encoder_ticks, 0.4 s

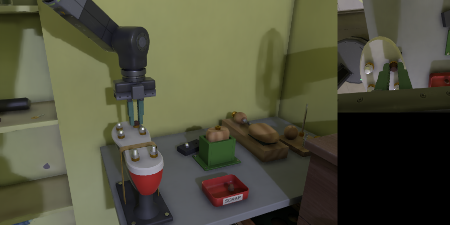R joints -2 40 86 1 54 126, 560 -50 191, 0 1 -100, 82 -57 -1, 14. Torso joints 473. Camera 31 -525 479, 77 53 -35, 56 -83 -1
2031,2498,3030,2054,2666,3484,14,473

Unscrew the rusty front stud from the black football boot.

2030,2495,3034,2050,2660,3388,7,473
